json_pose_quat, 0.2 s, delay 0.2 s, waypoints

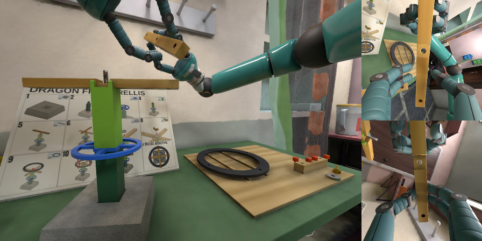R 509 -252 400, 1 90 43, -51 -37 78, 17, tips 0 -17 145, 12 17 146, -12 17 147. L 418 -212 358, 0 -90 -43, -52 -37 77, 37, tips 0 28 145, 12 -27 146, -12 -27 146. Base. Head -40 6. Camera 178 -60 229, 76 -64 -11, -64 -76 0
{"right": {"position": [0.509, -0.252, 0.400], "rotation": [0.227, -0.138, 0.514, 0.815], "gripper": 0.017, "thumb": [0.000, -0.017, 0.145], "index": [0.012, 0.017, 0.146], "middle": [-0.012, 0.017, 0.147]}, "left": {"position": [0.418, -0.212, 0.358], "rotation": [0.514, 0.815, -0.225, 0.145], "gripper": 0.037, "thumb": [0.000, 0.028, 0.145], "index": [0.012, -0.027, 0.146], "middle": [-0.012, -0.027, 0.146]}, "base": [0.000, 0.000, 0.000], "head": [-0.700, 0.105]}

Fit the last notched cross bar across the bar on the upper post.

{"right": {"position": [0.510, -0.253, 0.399], "rotation": [0.228, -0.139, 0.513, 0.815], "gripper": 0.002, "thumb": [0.000, 0.005, 0.136], "index": [0.012, 0.000, 0.139], "middle": [-0.012, -0.001, 0.140]}, "left": {"gripper": 0.028, "thumb": [0.000, 0.024, 0.145], "index": [0.012, -0.022, 0.146], "middle": [-0.012, -0.022, 0.146]}, "head": [-0.692, 0.106]}
